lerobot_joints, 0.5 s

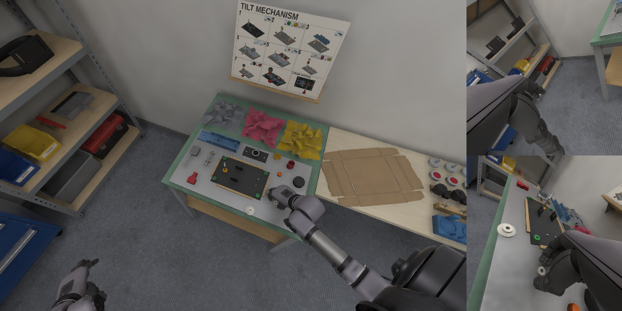R joints -27 14 104 9 -38 6, 321 -344 793, 2 0 -100, 100 0 2, 30, tips 15 24 125, 22 69 125, 5 69 125, -11 40 66, -27 38 60. L joints -5 14 106 11 -63 4, 456 339 889, 0 0 -100, -100 0 0, 96, tips 15 12 123, 26 -105 124, 5 -106 125, -16 -106 122, -40 -102 103. Torso joints 571. Base. Head -36 60. Camera 214 -39 1668, 41 -29 -87, -58 -81 0
{"right_j1.pos": -27.3, "right_j2.pos": 14.3, "right_j3.pos": 104.1, "right_j4.pos": 9.3, "right_j5.pos": -38.3, "right_j6.pos": 5.7, "right_grip.pos": 31, "right_thumb_x.pos": 14.9, "right_thumb_y.pos": 24.3, "right_thumb_z.pos": 124.6, "right_index_x.pos": 22.5, "right_index_y.pos": 69.2, "right_index_z.pos": 125.2, "right_middle_x.pos": 5.0, "right_middle_y.pos": 69.2, "right_middle_z.pos": 124.9, "right_ring_x.pos": -11.3, "right_ring_y.pos": 40.3, "right_ring_z.pos": 65.7, "right_little_x.pos": -27.0, "right_little_y.pos": 37.5, "right_little_z.pos": 59.8, "left_j1.pos": -5.4, "left_j2.pos": 13.6, "left_j3.pos": 105.6, "left_j4.pos": 11.2, "left_j5.pos": -62.8, "left_j6.pos": 4.1, "left_grip.pos": 100, "left_thumb_x.pos": 15.0, "left_thumb_y.pos": 12.0, "left_thumb_z.pos": 123.1, "left_index_x.pos": 25.9, "left_index_y.pos": -105.4, "left_index_z.pos": 124.4, "left_middle_x.pos": 5.0, "left_middle_y.pos": -106.2, "left_middle_z.pos": 125.3, "left_ring_x.pos": -16.1, "left_ring_y.pos": -106.3, "left_ring_z.pos": 121.7, "left_little_x.pos": -39.7, "left_little_y.pos": -102.0, "left_little_z.pos": 103.2, "t1.pos": 571.2, "forward.pos": 0.0, "left.pos": 0.0, "turn_left.pos": 0.0, "pan.pos": -35.5, "tilt.pos": 60.1}

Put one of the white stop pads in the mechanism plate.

{"right_j1.pos": -27.0, "right_j2.pos": 14.0, "right_j3.pos": 103.5, "right_j4.pos": 9.3, "right_j5.pos": -37.9, "right_j6.pos": 5.3, "right_grip.pos": 16, "right_thumb_x.pos": 14.8, "right_thumb_y.pos": 34.3, "right_thumb_z.pos": 124.5, "right_index_x.pos": 21.4, "right_index_y.pos": 61.1, "right_index_z.pos": 125.2, "right_middle_x.pos": 5.0, "right_middle_y.pos": 61.1, "right_middle_z.pos": 124.9, "right_ring_x.pos": -11.4, "right_ring_y.pos": 39.5, "right_ring_z.pos": 65.8, "right_little_x.pos": -27.0, "right_little_y.pos": 37.6, "right_little_z.pos": 59.9, "left_j1.pos": -5.4, "left_j2.pos": 13.7, "left_j3.pos": 105.6, "left_j4.pos": 11.3, "left_j5.pos": -62.8, "left_j6.pos": 4.1, "left_grip.pos": 100, "left_thumb_x.pos": 15.0, "left_thumb_y.pos": 12.0, "left_thumb_z.pos": 123.1, "left_index_x.pos": 25.9, "left_index_y.pos": -105.4, "left_index_z.pos": 124.4, "left_middle_x.pos": 5.0, "left_middle_y.pos": -106.2, "left_middle_z.pos": 125.3, "left_ring_x.pos": -16.1, "left_ring_y.pos": -106.3, "left_ring_z.pos": 121.7, "left_little_x.pos": -39.7, "left_little_y.pos": -102.0, "left_little_z.pos": 103.2, "t1.pos": 571.2, "forward.pos": -0.1, "left.pos": -0.1, "turn_left.pos": 0.0, "pan.pos": -35.4, "tilt.pos": 60.1}
